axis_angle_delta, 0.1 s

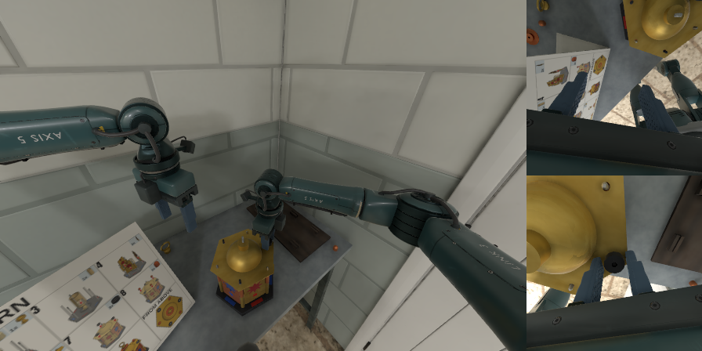R 484 -46 156, 0 0 -100, 87 -49 0, 30. L 414 157 334, 0 1 -100, -52 -85 -1, 68. Base. Camera 119 -6 619, 85 -6 -53, -7 -100 0

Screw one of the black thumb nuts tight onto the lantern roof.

right rotation: 0.00 0.00 1.00 30.0
left position: 0.0 0.0 0.0
base: 0.0 0.0 0.0
